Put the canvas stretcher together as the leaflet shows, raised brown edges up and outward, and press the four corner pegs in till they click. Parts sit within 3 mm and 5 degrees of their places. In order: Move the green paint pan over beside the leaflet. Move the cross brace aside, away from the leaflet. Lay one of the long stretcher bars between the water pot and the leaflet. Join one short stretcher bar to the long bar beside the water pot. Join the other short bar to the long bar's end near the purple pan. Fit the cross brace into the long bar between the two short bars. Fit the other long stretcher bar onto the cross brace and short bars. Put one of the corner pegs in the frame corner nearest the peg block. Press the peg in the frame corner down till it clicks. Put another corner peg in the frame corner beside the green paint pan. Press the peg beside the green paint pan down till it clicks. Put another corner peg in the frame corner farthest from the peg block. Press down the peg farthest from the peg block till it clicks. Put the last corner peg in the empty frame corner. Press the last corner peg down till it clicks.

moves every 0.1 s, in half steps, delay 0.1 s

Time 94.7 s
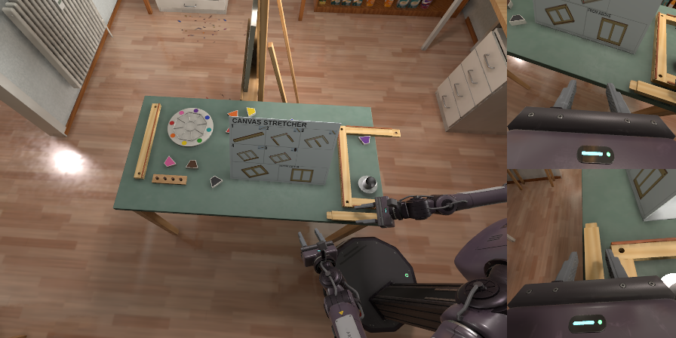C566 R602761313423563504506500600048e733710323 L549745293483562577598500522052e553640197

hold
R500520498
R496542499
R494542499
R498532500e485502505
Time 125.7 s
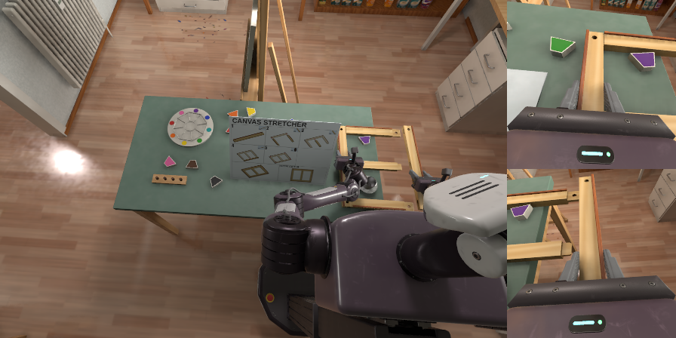C566 R676763362505562578600500494040e659705233 L602770389505559581600500494040e527707306

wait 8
L498496498
hold
hold
hold
R503510495500502500500
R509524494498504500500 L498498498
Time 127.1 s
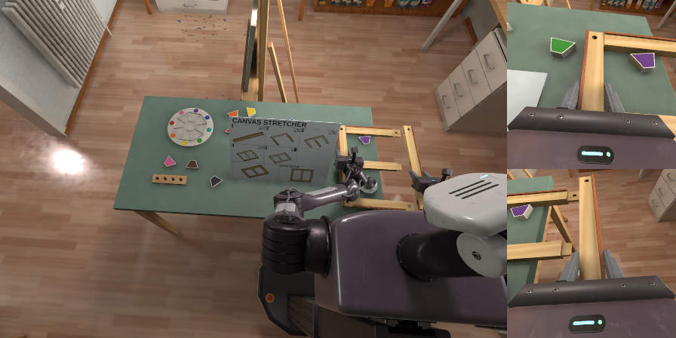C566 R676764362505562578600499494040e659705233 L602770389505559581600500494040e527707306

R507528494
R501524496 L500498498
R497514497
L499498496500502500500
hold
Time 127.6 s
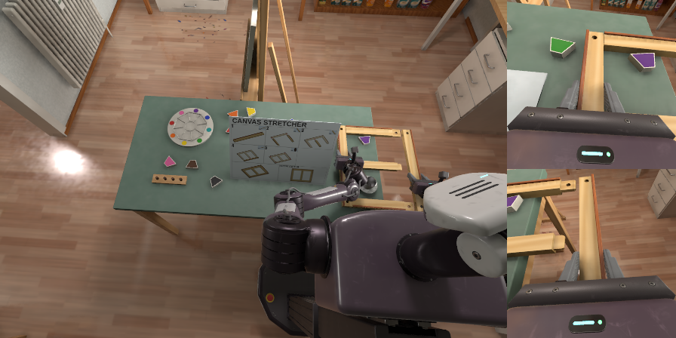C566 R678770361506563578600500493040e659706234 L602770389505559581600500494040e527707306

hold
R494498499502500500500 L498498498
R489498498
R491498498502498500500
hold
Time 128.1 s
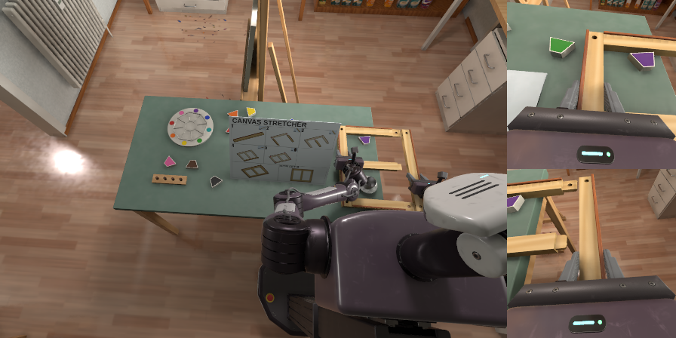C566 R677770361506562578600500493040e658706234 L602770389506559581600500493040e526707306

hold
hold
R492498500
R484498499e486508503
R480496500
R478496501
